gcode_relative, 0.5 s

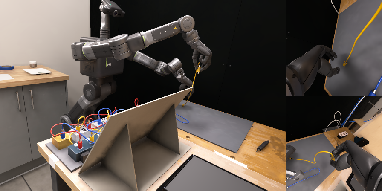R 659 -49 1175, -5 16 -99, 95 32 0, 7, tips 15 34 124, 23 56 125, 6 56 125, -10 43 56, -22 42 50. L 563 152 957, -14 23 -96, -86 -51 0, 34, tips 14 -23 124, 24 -71 126, 6 -71 125, -10 -40 66, -22 -39 60. Base. Camera 818 -949 1292, -43 84 -32, 87 48 8

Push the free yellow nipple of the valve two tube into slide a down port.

T1 G91 G1 X-0.5 Y-0.2 Z5.1 A0.0 B0.0 C0.0 S0.0
T2 G91 G1 X1.1 Y10.6 Z-35.2 A4.3 B2.4 C2.9 S33.5
